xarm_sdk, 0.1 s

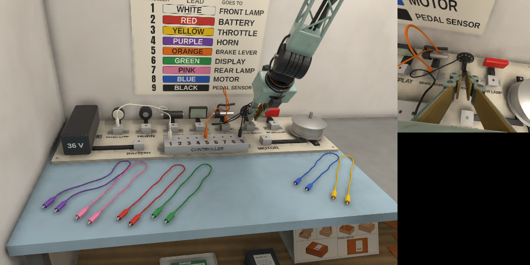R 848 366 938, 60 0 -80, 1 -100 0, 11. Base. Camera -120 771 1414, 86 -17 -49, -16 -99 6
arm.set_servo_cartesian([848.5, 365.6, 937.9, -179.9, -37.0, 0.3])
arm.set_gripper_position(54)
base.move(0.0, 0.0, 0.0)

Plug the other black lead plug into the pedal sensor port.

arm.set_servo_cartesian([847.9, 366.9, 929.9, -180.2, -38.1, 0.4])
arm.set_gripper_position(1)
base.move(-0.1, 0.0, 0.0)
